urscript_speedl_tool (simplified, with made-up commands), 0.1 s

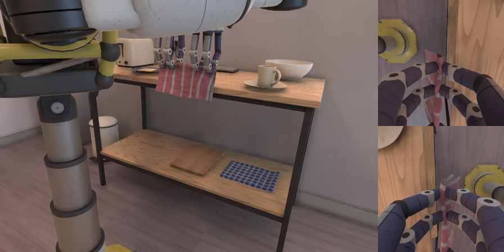R 80 145 1120, 0 100 3, -49 2 -87, 0, tips 30 -7 234, 29 18 234, -29 23 232, -29 -2 231. L -85 145 1214, 1 100 2, 49 -2 87, 0, tips 30 7 235, 29 -18 235, -29 -22 233, -29 3 232. Camera 1140, 1 36 93, 100 -3 0

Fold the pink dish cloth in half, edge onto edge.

right: speedl(in_tool([0.003, -0.158, 0.040, 0.00, 0.00, 0.00]), a=5)
right: rq_move(255)
right: set_thumb([0.000, 0.000, 0.000])
right: set_index([0.000, 0.000, 0.000])
right: set_middle([0.000, 0.000, 0.000])
right: set_ring([0.000, 0.000, 0.000])
left: speedl(in_tool([0.002, 0.163, 0.036, -0.10, -0.03, 0.01]), a=5)
left: rq_move(255)
left: set_thumb([0.000, 0.000, 0.000])
left: set_index([0.000, 0.000, 0.000])
left: set_middle([0.000, 0.000, 0.000])
left: set_ring([0.000, 0.000, 0.000])
